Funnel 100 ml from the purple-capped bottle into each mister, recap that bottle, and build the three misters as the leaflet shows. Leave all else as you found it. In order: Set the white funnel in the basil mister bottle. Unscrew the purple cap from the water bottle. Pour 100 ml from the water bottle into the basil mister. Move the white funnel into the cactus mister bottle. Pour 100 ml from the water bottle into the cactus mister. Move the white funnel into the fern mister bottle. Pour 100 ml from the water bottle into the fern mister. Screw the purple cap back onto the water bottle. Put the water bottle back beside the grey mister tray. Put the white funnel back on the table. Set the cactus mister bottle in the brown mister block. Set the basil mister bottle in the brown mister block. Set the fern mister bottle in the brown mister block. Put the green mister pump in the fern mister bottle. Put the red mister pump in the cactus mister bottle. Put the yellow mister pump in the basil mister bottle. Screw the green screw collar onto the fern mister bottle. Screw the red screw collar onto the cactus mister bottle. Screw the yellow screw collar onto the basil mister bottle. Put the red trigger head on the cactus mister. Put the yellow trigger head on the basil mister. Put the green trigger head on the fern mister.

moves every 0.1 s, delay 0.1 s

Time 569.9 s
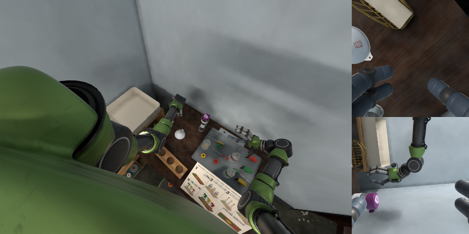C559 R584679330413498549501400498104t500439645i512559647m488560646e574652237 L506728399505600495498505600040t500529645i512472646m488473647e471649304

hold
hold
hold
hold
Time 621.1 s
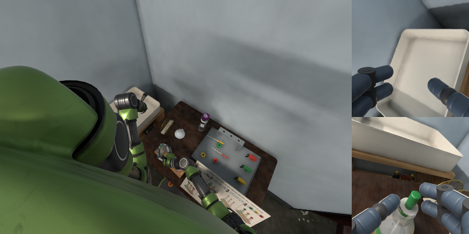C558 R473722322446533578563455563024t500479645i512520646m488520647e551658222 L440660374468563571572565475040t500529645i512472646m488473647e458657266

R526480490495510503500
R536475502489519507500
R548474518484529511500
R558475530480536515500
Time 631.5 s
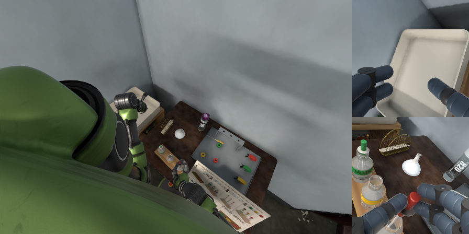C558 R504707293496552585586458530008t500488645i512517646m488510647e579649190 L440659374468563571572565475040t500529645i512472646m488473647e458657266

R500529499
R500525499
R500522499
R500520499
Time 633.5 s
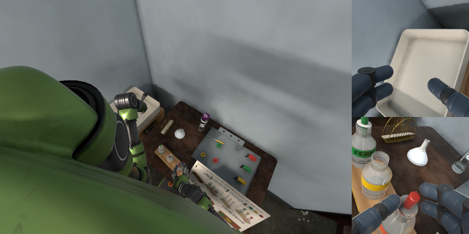C558 R504722293496552585586458530022t500480645i512519647m488519647e576651194 L440659374468563571572565475040t500529645i512472646m488473647e458657266

R500484481500501500500t500488500i500512500m500512500
R500479476
R499476480499504499500t500492500
R500477491497506497500
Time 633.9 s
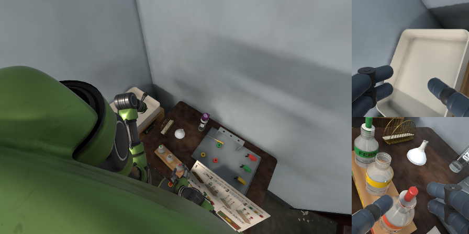C558 R504717287497553585586458529044t500469645i512530647m488530647e583649194 L440659374468563571572565475040t500529645i512472646m488473647e458657266

R503479514495510494500
R509483536493514492500
R518489556491518493500
R529495568489521495500
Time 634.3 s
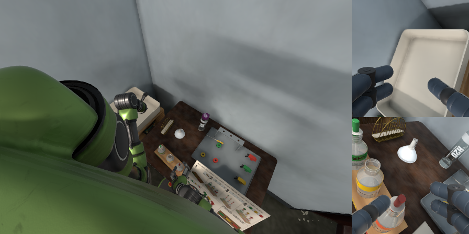C558 R505712292509557582586454522046t500468645i512531647m488531647e580650195 L439659374468563571572565475040t500529645i512472646m488473647e458657266

R541501571487523498500
R551506569486525502500
R560512563486526506500
R567516556487527509500
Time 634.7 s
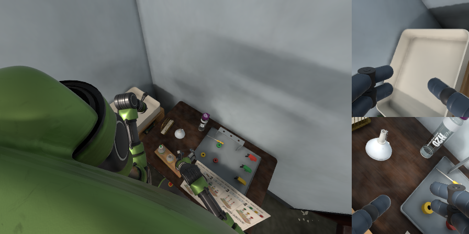C558 R519712314529567569589455507046t500468645i512531647m488531647e564656202 L440659374468563571572565475040t500529645i512472646m488473647e458657266

R572521547488528512500
R576525540490528515500
R578529532492530518500
R580533526493531520500
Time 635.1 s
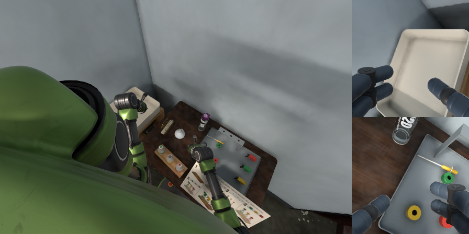C558 R541720329536579549593467485046t500468645i512531647m488531647e554658213 L440659374468563571572565475040t500529645i512472646m488473647e458657266

R580537520495532521500
R579540515497533521500
R575544511499533521500
R568545508501531519500
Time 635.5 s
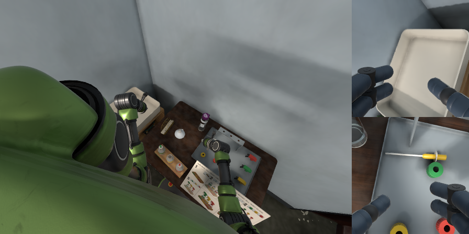C558 R568733336529591530587488451046t500468645i512531647m488531647e554657228 L440659374468563571572565475040t500529645i512472646m488473647e458657266

R553541505501524514500
R536532502501517509500
R519520500
hold
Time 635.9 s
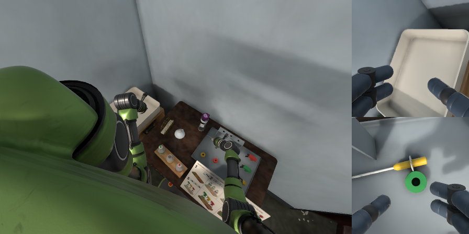C558 R581744337523594525575499434046t500468645i512531647m488531647e558656235 L439659374468563571572565475040t500529645i512472646m488473647e458657266

R503503499
hold
hold
hold
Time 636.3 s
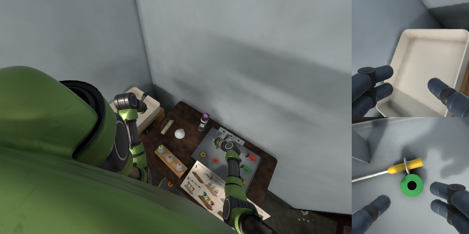C558 R582746337523594525574500432046t500468645i512531647m488531647e559655237 L439659374468563571572565475040t500529645i512472646m488473647e458657266

R501505501
R503512503
R505522505
R507528506
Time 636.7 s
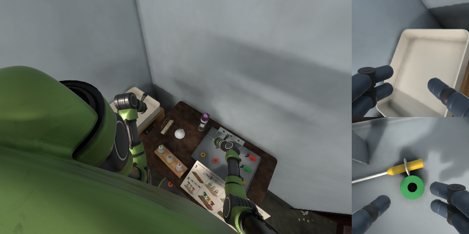C558 R583748338523594525574500432046t500468645i512531647m488531647e559655239 L439659374468563571572565475040t500529645i512472646m488473647e458657266

R507525506
R505519504
hold
hold
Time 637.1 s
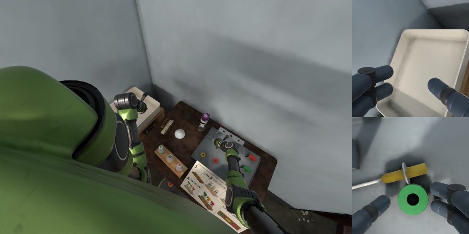C558 R585756340523594525574500432046t500468645i512531647m488531647e562652248 L439659374468563571572565475040t500529645i512472646m488473647e458657265

hold
R500501498t500504500i500496500m500496500
Rt500505500i500495500m500495500
Ri500495500
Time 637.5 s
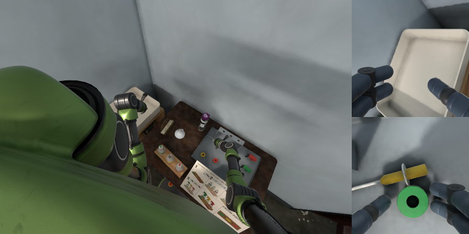C558 R585756340524594525574500432043t500470645i512530647m488530646e563652249 L439659374468563571572565475040t500529645i512472646m488473647e458657266

Rt500505500i500495500m500495500
Rt500504500i500495500
Rt500504500i500495500m500495500
Rt500504500i500495500
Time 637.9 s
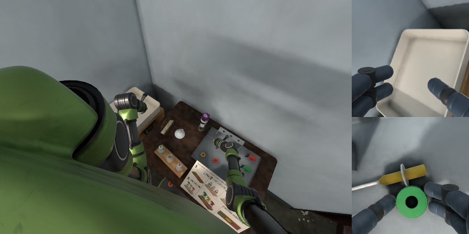C558 R585756340524594525574499432033t500476645i512523647m488528646e563652249 L439659374468563571572565475040t500529645i512472646m488473647e458657266

Rt500502500i500498500m500495500
Rt500499500i500500499
Rm500495500
hold
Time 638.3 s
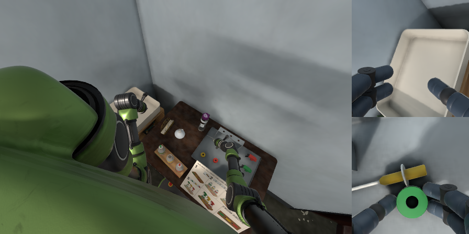C558 R585756340524594525574499432032t500475645i512523646m488525646e563652249 L439659374468563571572565475040t500529645i512472646m488473647e458657266

Rm500496500
Ri500501500m500496500
Rm500496500
Rt500506498i500497499m500497499
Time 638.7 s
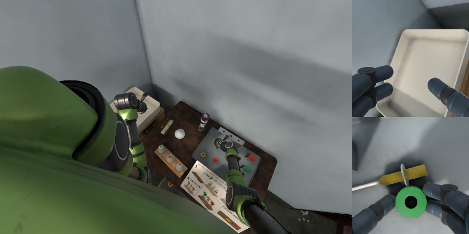C558 R585756340524594525574499432032t500475645i512523646m488524646e563652249 L439659374468563571572565475040t500529645i512472646m488473647e458657266

Rt500516495i500489497m500489497
Rt500525490i500481494m500481494
Rt500525489i500480493m500478492
R499499499i500479493m500477492
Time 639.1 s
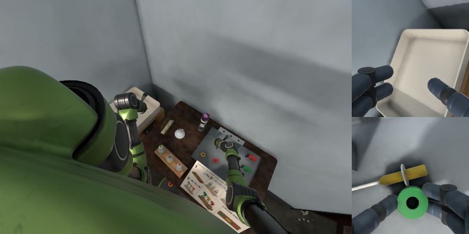C558 R585756340524594525574499432026t500479644i512521646m488523646e563652249 L439659374468563571572565475040t500529645i512472646m488473647e458657266

R499493499
R499486499
R499480499t500518493i500485495m500482494
R500478499t500515495i500487496m500483495
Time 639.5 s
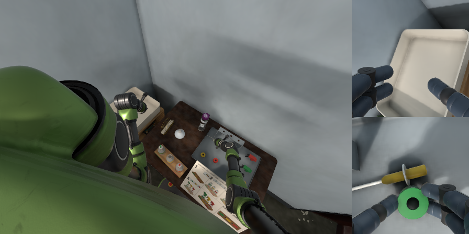C558 R585754340523594525574500432026t500479644i512521646m488523646e562652247 L439659374468563571572565475040t500529645i512472646m488473647e458657266

R500483498
hold
hold
R500498499
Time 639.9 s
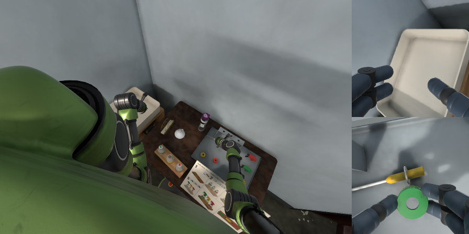C558 R585749340523594525574500432026t500479644i512521646m488523646e561654243 L439659374468563571572565475040t500529645i512472646m488473647e458657266

hold
hold
R500485499
R500470499
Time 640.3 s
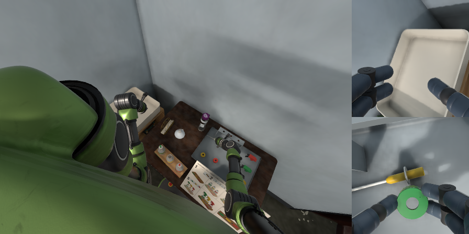C558 R585748340523594525574500432026t500479644i512521646m488523646e561654242 L439659374468563571572565475040t500529645i512472646m488473647e458657266

R500458499
R500456499
R500467499t500519493i500485495m500482494
Rt500521492i500483494m500480493
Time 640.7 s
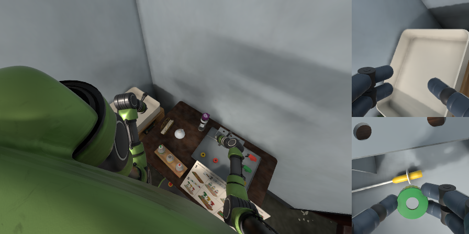C558 R585736340523594525574500432026t500479644i512521646m488523646e559656236 L439659374468563571572565475040t500529645i512472646m488473647e458657266

R500492499t500520492
Rt500516495i500487496m500484495
hold
hold
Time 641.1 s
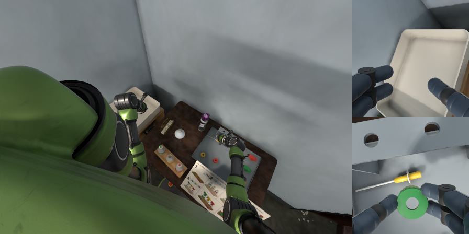C558 R585734340523594525574500432026t500478644i512520646m488523646e559656236 L439659374468563571572565475040t500529645i512472646m488473647e458657266

Rt500516494 B500500499
B500499490
B500497473
B501494455
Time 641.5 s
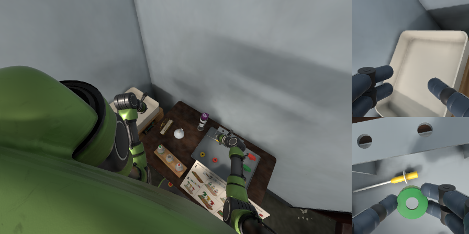C558 R585734340523594525574500432026t500478645i512520646m488523646e559656236 L440660374468563571572564475040t500529645i512472646m488473647e458657265

B501493444
B501492440
B500493444
B500494455
